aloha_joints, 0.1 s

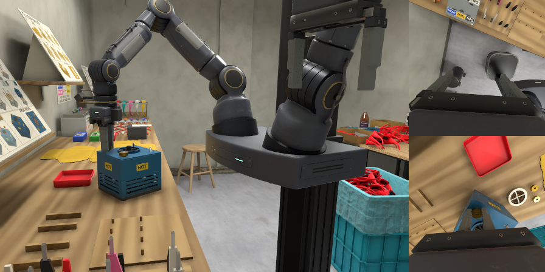R joints 8 40 13 98 -38 50 66, 486 -202 142, -1 0 -100, -61 -79 0, 22. L joints 4 -6 -25 102 -21 75 -24, 299 439 343, 0 0 -100, 0 -100 0, 110. Torso joints 582. Base. Camera 654 744 337, -46 -87 -17, -88 47 2
[0.065, -0.109, -0.429, 1.783, -0.365, 1.302, -0.425, 1.00, 0.142, 0.699, 0.230, 1.713, -0.664, 0.880, 1.159, 0.20, 0.582, 0.000, 0.000, 0.000]

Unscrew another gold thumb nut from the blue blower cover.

[0.065, -0.109, -0.429, 1.784, -0.366, 1.302, -0.424, 1.00, 0.213, 0.709, 0.324, 1.720, -0.733, 0.898, 0.726, 0.09, 0.582, 0.000, 0.000, 0.000]
